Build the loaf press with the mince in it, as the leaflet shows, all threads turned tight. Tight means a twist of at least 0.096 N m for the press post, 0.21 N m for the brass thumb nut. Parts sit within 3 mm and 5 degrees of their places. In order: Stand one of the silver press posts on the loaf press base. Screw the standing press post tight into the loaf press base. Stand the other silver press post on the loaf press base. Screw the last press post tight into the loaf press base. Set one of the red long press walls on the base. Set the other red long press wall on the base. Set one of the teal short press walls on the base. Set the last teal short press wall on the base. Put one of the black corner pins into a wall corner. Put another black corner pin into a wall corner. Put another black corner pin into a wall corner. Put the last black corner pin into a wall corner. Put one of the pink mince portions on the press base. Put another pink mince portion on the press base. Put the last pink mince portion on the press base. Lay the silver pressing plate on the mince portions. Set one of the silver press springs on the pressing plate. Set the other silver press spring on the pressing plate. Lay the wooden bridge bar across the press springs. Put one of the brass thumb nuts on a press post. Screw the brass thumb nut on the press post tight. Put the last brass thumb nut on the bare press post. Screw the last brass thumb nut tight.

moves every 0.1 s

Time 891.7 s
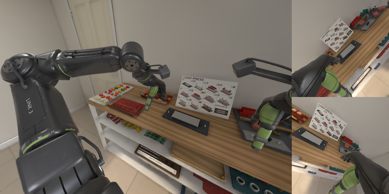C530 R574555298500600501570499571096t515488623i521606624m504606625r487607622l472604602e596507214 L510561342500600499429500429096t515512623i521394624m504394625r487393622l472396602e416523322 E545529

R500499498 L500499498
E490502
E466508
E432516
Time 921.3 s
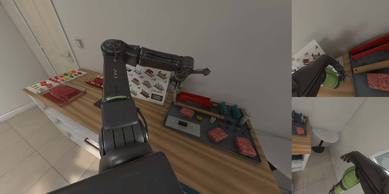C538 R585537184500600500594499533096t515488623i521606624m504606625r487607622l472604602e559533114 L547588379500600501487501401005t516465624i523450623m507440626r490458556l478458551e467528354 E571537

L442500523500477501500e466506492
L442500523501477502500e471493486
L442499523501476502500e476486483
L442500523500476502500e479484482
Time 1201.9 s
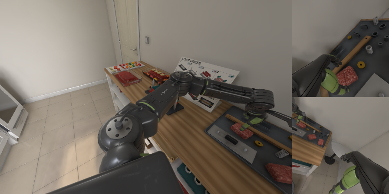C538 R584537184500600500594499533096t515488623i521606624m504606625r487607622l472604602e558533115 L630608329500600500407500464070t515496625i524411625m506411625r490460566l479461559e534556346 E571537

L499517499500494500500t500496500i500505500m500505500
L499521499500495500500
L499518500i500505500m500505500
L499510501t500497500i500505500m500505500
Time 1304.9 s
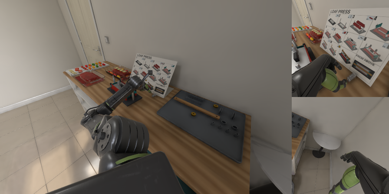C538 R585536184501600500594499533096t515488623i521606624m504606625r487607622l472604602e559533115 L505607412556579525541500409020t515477624i515428625m506457574r490460566l479461559e435599329 E571537

L513511499504484492500t500496499i500504499m500500499r500500499
L513511499504486493500t500501500i499500500m500500501r500501500
L511511500503489495500m500500501r500500501e506505501
L507510500502492496500i500498501m500500501r500500501e501499502
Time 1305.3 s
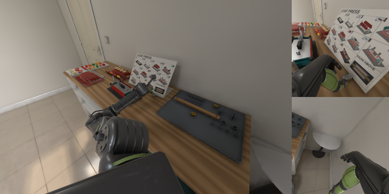C538 R585536184501600500594499533096t515488623i521606624m504606625r487607622l472604602e559533115 L510612412557572540557500418020t515478624i515428625m506457575r490460566l479461559e438604329 E571537

L504506499501495498500e500499501
hold
hold
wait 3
L501500500
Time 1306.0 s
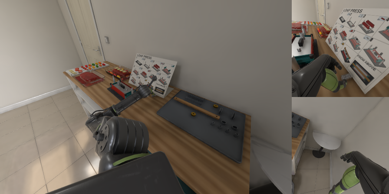C538 R585536184501600500594499533096t515488623i521606624m504606625r487607622l472604602e559533115 L510613412557571542560500420021t515478624i515427626m506457575r490460566l479461559e438604329 E571537

L502500499
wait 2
L501499500
hold
L502502501501500500500
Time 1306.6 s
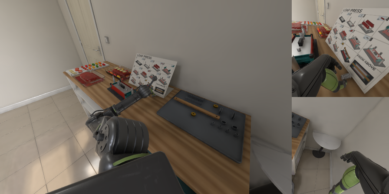C538 R585536184501600500594499533096t515488623i521606624m504606625r487607622l472604602e559533115 L511614412557571542560500420021t515478624i515427626m506457575r490460566l479461559e439604329 E571537

L503507503e499496502
L504511504500499500500e499493505
L505512505e500493506
L505511505500499500500e502496506
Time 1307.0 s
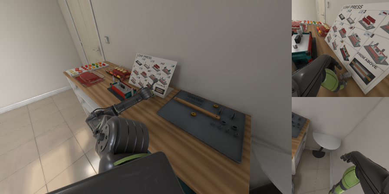C538 R585536184501600500594499533096t515488623i521606624m504606625r487607622l472604602e559533115 L512618414556571543561500420021t515478624i515427626m506457575r490460566l479461559e438602331 E571537

L506509505e504498505
L506506504
hold
hold
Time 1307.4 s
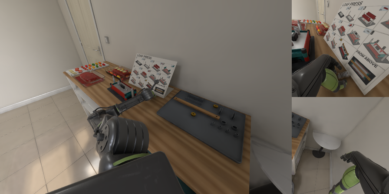C538 R585536184501600500594499533096t515488623i521606624m504606625r487607622l472604602e559533115 L514621416556571543561500421021t515478624i515427626m506457575r490460566l479461559e440601332 E571537

hold
L500500499
L501502500
L501504500
L501503500
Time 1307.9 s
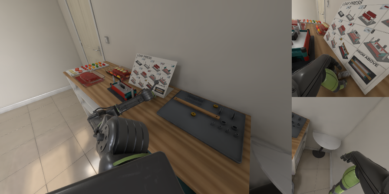C538 R585536184501600500594499533096t515488623i521606624m504606625r487607622l472604602e559533115 L514622416556571543561500421021t515478624i515427626m506457575r490460566l479461559e440602332 E571537

L501503499
L501503499
L500504500
L500504500
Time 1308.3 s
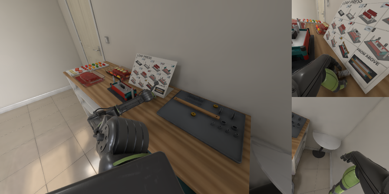C538 R585536184501600500594499533096t515488623i521606624m504606625r487607622l472604602e559533115 L514623416556570543561500421021t516478624i515427626m506457575r490460566l479461559e440602332 E571537

L501499500
hold
Lt498501500
hold
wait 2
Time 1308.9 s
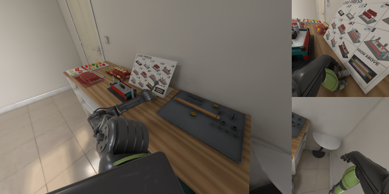C538 R585536184501600500594499533096t515488623i521606624m504606625r487607622l472604602e559533115 L514623416556571543561500421021t516478624i515427626m506457575r490460566l479461559e440602332 E571537

L500497500t499496500i499506500
L500495500
Lt500496500i500507499
L501498499t500496500i500507499
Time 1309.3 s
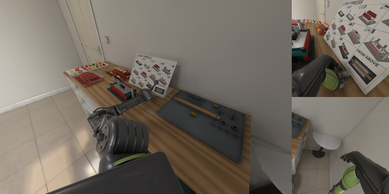C538 R585536184501600500594499533096t515488623i521606624m504606625r487607622l472604602e559533115 L514622416556571543561500421014t515474624i515434625m506457575r490460566l479461559e440602332 E571537

Lt500496500
Lt500496500i500504500
Lt500496500i500504500
Lt500499500i500501500
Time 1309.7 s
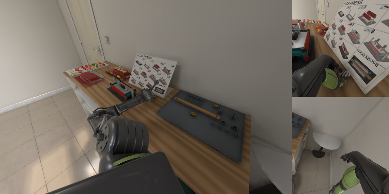C538 R585536184501600500594499533096t515488623i521606624m504606625r487607622l472604602e559533115 L514622416556571543561500421009t515471625i515438626m506457575r490460566l479461559e439602332 E571537

Lt501495498i501505498m500500498r500500499l500500499
L501500500500499501500t501490497i502509497m500500497r500500497l500500497
Lt501488496i502511496m500500497
Lt501488497i502511497m500500497r500500497
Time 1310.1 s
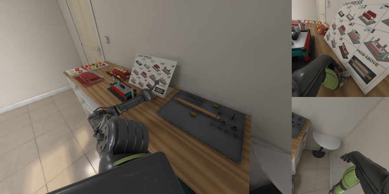C538 R585536184501600500594499533096t515488623i521606624m504606625r487607622l472604602e559533115 L514622416555571544562500421007t515470624i516439625m506457572r490460564l479461557e440602333 E571537

L500497500m500500497r500500497l501499498
L500486500i501512496m500500497l501499498
L500473500500501500500t501487497i501513496m500500497r500500497l501499498
L498461501499505502500m500500497r500500497l500500498
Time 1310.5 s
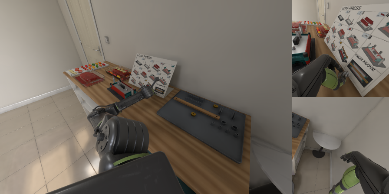C538 R585536184501600500594499533096t515488623i521606624m504606625r487607622l472604602e559533115 L513615416556571543560500420007t515470624i516440625m506456568r490460560l479460554e439600334 E571537

L494456501497509505500t501486496m500500497l500500498e494482508
L488461502494516509500m500500497r500499497l500500498e492481506
L483471503492523513500e491481504
L482479503493526515500m500499497l500499499e492482504
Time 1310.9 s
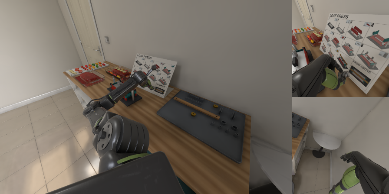C538 R585536184501600500594499533096t515488623i521606624m504606625r487607622l472604602e559533115 L507600416553582521536500407006t515469624i515439625m506456565r490459557l479460552e436591337 E571537

L483484502495526515500e495483505
L483488501496526516500r500499499l500499499e497484505
L484489501498526517500e499484506
L484491501500526517500e500487506
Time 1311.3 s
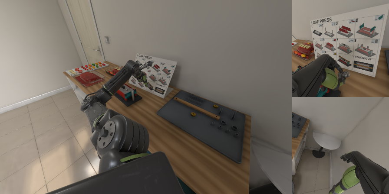C538 R585537184501600500594499533096t515488623i521606624m504606625r487607622l472604602e559533115 L499596416536593499498500400007t515469624i515439625m506455563r490459556l478459551e435584339 E571537

L484493500501526517500r499498499
L483494499502527517500
L484494499504527516500
L484494499506527515500
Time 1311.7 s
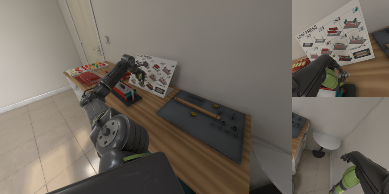C538 R585536184501600500594499533096t515488623i521606624m504606625r487607622l472604602e559533115 L491594415511599495459499409007t515469624i515439625m506455563r490457556l478459551e435579341 E571537

L484495498507526515500e499497500
L483496497508526515500e498500498
L483497496510527514500e495501495
L482497496511527512500e492502492
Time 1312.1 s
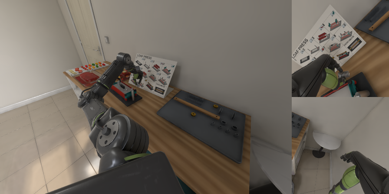C538 R585536184501600500594499533096t515488623i521606624m504606625r487607622l472604602e559533115 L482593415490599508427499431007t515469624i515439625m506455563r490457556l478459551e433578340 E571537

L482498496512526511500e491505490
L482498496513526510500e491507489
L482499496513527509500e490507487
L481500496514527507500e490510485
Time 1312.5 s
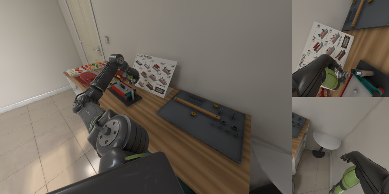C538 R585536184501600500594499533096t515488623i521606624m504606625r487607622l472604602e559533115 L474592414485593533407498464007t515469624i515439625m506455563r490457556l478459551e430581335 E571537

L481501496515527505500e491513484
L480501496516527504500e493515484
L480502497516526503500e495515485
L480504497515526501500e498515488
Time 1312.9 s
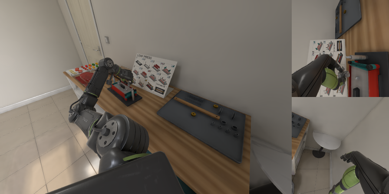C538 R585536184501600500594499533096t515488623i521606624m504606625r487607622l472604602e559533115 L466593414499582558400498502007t515469624i515439625m506455563r490457556l478459551e426587328 E571537

L480506497515526499500
L483510498513523499500
L487512499510517499500
L494508499506509499500
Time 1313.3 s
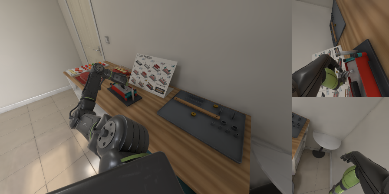C538 R585536184501600500594499533096t515488623i521606624m504606625r487607622l472604602e559533115 L460596414518571568404497529007t515469624i515439625m506455563r490457556l478459551e427592325 E571537

L499502499
hold
hold
hold
L503500500
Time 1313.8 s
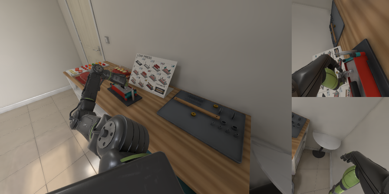C538 R585536184501600500594499533096t515488623i521606624m504606625r487607622l472604602e559533115 L459597414520569569405497531007t515469624i515439625m506455563r490457556l478459551e427593325 E571537

L505501500
L506502500
L505503499
L503503499
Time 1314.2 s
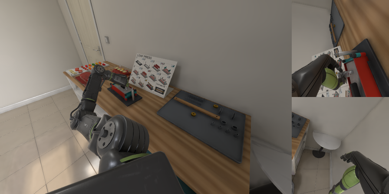C538 R585536184501600500594499533096t515488623i521606624m504606625r487607622l472604602e559533115 L461598414520569569405497531007t515469624i515439625m506455563r490457556l478459551e427593325 E571537

L502503499
hold
hold
hold
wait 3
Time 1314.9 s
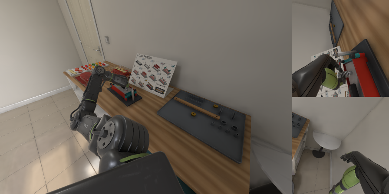C538 R585536184501600500594499533096t515488623i521606624m504606625r487607622l472604602e559533115 L461599414520569569405497531007t515469624i515439625m506455563r490457556l478459551e427594324 E571537

L502498499
hold
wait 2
L501500500
L500502500t502487496i502514495
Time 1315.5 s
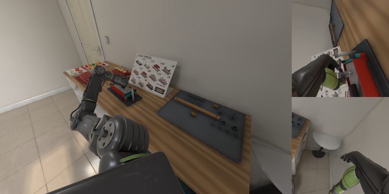C538 R585536184501600500594499533096t515488623i521606624m504606625r487607622l472604602e559533115 L461599414520569569405497531007t515469624i515439625m506455563r490457556l478459551e427594324 E571537

L501504500500501500500
L501504500
L501503500
L501503499
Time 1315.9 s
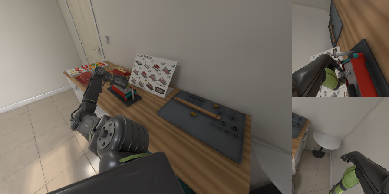C538 R585536184501600500594499533096t515488623i521606624m504606625r487607622l472604602e559533115 L461601414521569569405497532007t516470624i516440625m506455563r490457556l478459551e428594324 E571537

L501503499
L502503500
L501502500
L501501499
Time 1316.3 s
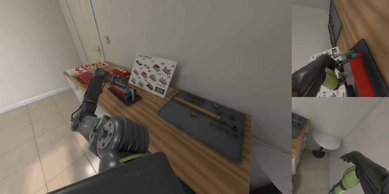C538 R585536184501600500594499533096t515488623i521606624m504606625r487607622l472604602e559533115 L461603414521569569405497532007t515470624i516440625m506455563r490457556l478459551e428595324 E571537

hold
hold
L501499500
hold
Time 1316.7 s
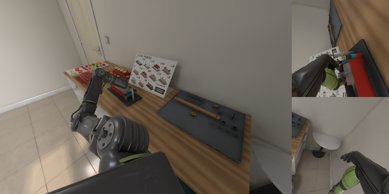C538 R585536184501600500594499533096t515488623i521606624m504606625r487607622l472604602e559533115 L461603414521569569405497532007t516470624i516440625m506455563r490457556l478459551e428595324 E571537

hold
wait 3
Lt500493498i501507498
Lt500499500i500501500
Lt500502500i500498500
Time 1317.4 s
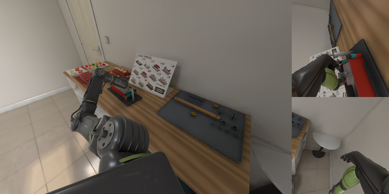C538 R585536184501600500594499533096t515488623i521606624m504606625r487607622l472604602e559533115 L461603414521569569405497532009t515471624i515439625m506455563r490457556l478459551e428595324 E571537

Lt500504500i500496500
Lt500509500i500490500m500500502r500501502l500501501
Li500490500m500501505r500502504l500501503
Lt500504500m500500506r501503505
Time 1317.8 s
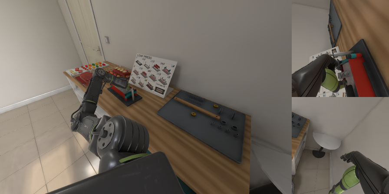C538 R585536184501600500594499533096t515488623i521606624m504606625r487607622l472604602e559533115 L461603414521569569405497532021t515479624i515429625m506456566r490459559l478460553e428595324 E571537

Lm500500506r500501506l501501505
Lm500500506
Lm500501505r500500504l500500503
L501497498l500500502
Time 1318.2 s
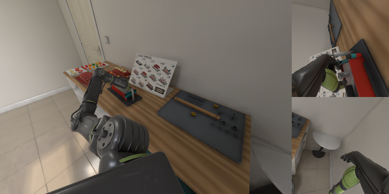C538 R585536184501600500594499533096t515488623i521606624m504606625r487607622l472604602e559533115 L461603414521569569405497532022t515479624i516427625m506457573r490460564l478460557e428595324 E571537

L500494495r500500502l500500502
L499489491
L498484489
L498478489l501501501
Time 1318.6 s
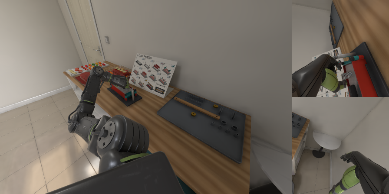C538 R585536184501600500594499533096t515488623i521606624m504606625r487607622l472604602e559533115 L460599411521569569405497532022t515479624i516427625m506457574r490460566l478460559e426594322 E571537

L498470490
L500471493
L501484497
hold
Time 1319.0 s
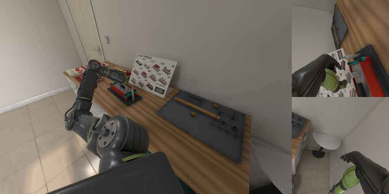C538 R585536184501600500594499533096t515488623i521606624m504606625r487607622l472604602e559533115 L459589408521569569405497532022t515479624i516427625m506457574r490460566l479461560e424591323 E571537

hold
hold
hold
L501494500
L501490500
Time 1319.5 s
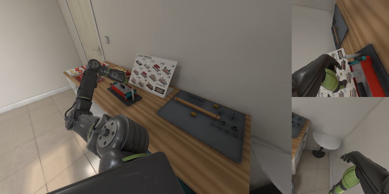C538 R585536184501600500594499533096t515488623i521606624m504606625r487607622l472604602e559533115 L459588408521569569405497532022t515479624i516427625m506457574r490460566l479461560e424590323 E571537

L502492499
hold
hold
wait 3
Lt500503501i500495502m499500505
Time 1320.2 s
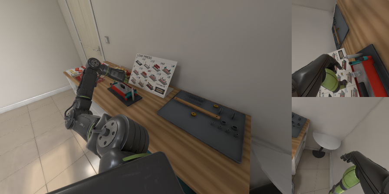C538 R585536184501600500594499533096t515488623i521606624m504606625r487607622l472604602e559533115 L459587408521569569405497532022t515479624i516427625m506457574r490460566l479461560e424589323 E571537

Lt500513502i502484502m499498521
Lt500525501i504478501m498478542
Lt500527498i506475498m498445544
Lt500520496i506483497m501446528
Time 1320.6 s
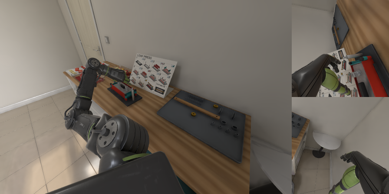C538 R585536184501600500594499533096t515488623i521606624m504606625r487607622l472604602e559533115 L459587408521569569405497532079t515505625i520400626m504422623r490460566l479461560e424589323 E571537

Li504490497m502463509
Li502496499m502482500
Lt500502500
hold
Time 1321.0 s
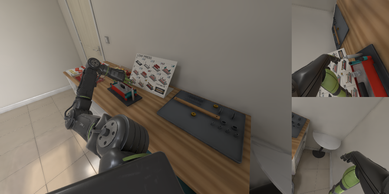C538 R585536184501600500594499533096t515488623i521606624m504606625r487607622l472604602e559533115 L459587408521569569405497532096t515512623i523394624m506394626r490460566l479461560e424589323 E571537

hold
L514497497498496501500t500489502i500505502m500506500
L528497494496492501500t500495501i500503501m501500500
L543500491493489501500t500502500i500499500m500499500
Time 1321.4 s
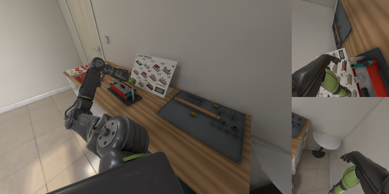C538 R585536184501600500594499533096t515488623i521606624m504606625r487607622l472604602e559533115 L467587406515573567403497524094t515506624i523397625m507396626r490460566l479461560e424589323 E571537

L554503489491487501500e503499505
L560505487490485501500e506497511
L562507487490484501500
L562508487490484500500
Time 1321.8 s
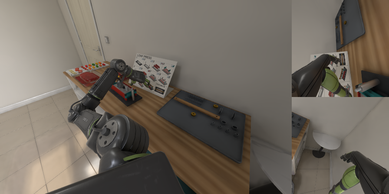C538 R585536184501600500594499533096t515488623i521606624m504606625r487607622l472604602e559533115 L488590401501581558400497505096t515512623i523396625m506394625r490460566l479461560e426587328 E571537

L562508487490484499500t500490502i500506501m500506500e514484526
L562509487489484498500t500484502i500512501m500512500e520483530
L562509487489484497500t500485501m500512500e525481532
L561509487490484496500t500490500m500512500e529478532
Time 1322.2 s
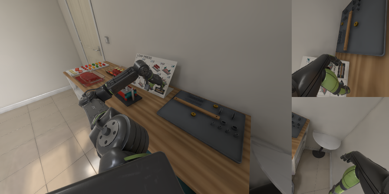C538 R585536184501600500594499533096t515488623i521606624m504606625r487607622l472604602e559533115 L517595395489591541402498479074t515496625i523408626m506406625r490460566l479461560e434579341 E571537

L560510487490484496500t500492499i501506499m500512500e533476532
L559510487490484496500t500489500i500509500m500512500
L559510487490484495500t500489500i500510500m500512500
L559510487490484494500t500496500i500510500m500505500
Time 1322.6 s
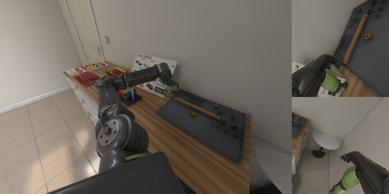C538 R585536184501600500594499533096t515488623i521606624m504606625r487607622l472604602e559533115 L539599390486596526409498460053t515486625i523416626m506419626r490460566l479461560e450567354 E571537

L559511488491484493500t500498500i500504500m500504500
L558511488491484493500t500498500i500505500
L558512487491484493500t500497499i500501499m500503499l500500499
L556512487492484492500t500498500i500502500m500501500l500499500e554479507
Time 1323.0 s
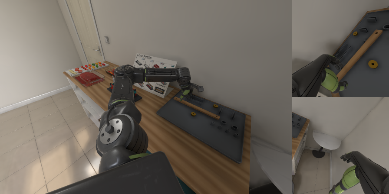C538 R585536184501600500594499533096t515488623i521606624m504606625r487607622l472604602e559533115 L567605383492599507422498437044t515482624i523423625m506424625r490460566l479461559e472556362 E571537

L553512487494485492500i500501500e551483503
L542510490495488493500e541490500
L529511492496492495500e529497499
L514506496498496497500l500501500e514499499
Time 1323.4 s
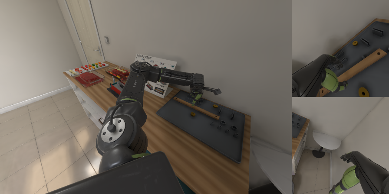C538 R585537184500600500594499533096t515488623i521606624m504606625r487607622l472604602e558533115 L583610379499600500433499426044t515482625i523424626m506424625r490460566l479460560e490551362 E571537

hold
hold
hold
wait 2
L499499500
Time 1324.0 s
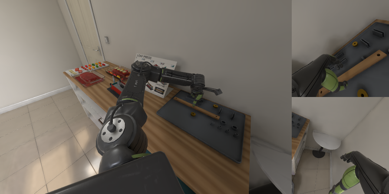C538 R585537184501600500594499533096t515488623i521606624m504606625r487607622l472604602e558533115 L584611379500600499433499425044t515482625i523424626m506424625r490460566l479461560e491551362 E571537

L498499500
hold
hold
hold
L499507499
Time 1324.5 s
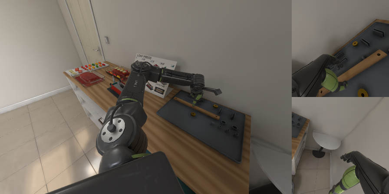C538 R585537184500600500594499533096t515488623i521606624m504606625r487607622l472604602e558533115 L584611379500600499433499425044t515482625i523424626m506424625r490460566l479461560e491551362 E571537

L499516499501500500500t500495500i500506500m500505500
L499520499
L499517499t500495500i500506500m500505500
L499509499t500495500i500506500m500505500
